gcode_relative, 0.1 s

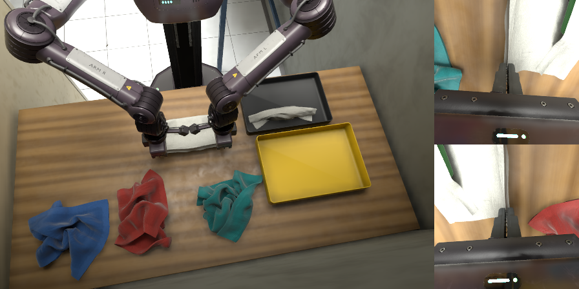R 506 -128 52, 7 0 -100, 100 -1 7, 2. L 507 74 53, 7 0 -100, -100 0 -7, 2. Base. Camera 838 -23 1012, -32 8 -94, 15 99 3

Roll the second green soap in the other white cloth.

T1 G91 G1 X-5.6 Y0.2 Z7.5 A0.1 B-0.9 C-0.1 S3.9
T2 G91 G1 X-6.3 Y-0.2 Z6.8 A0.1 B-0.9 C-0.1 S3.3
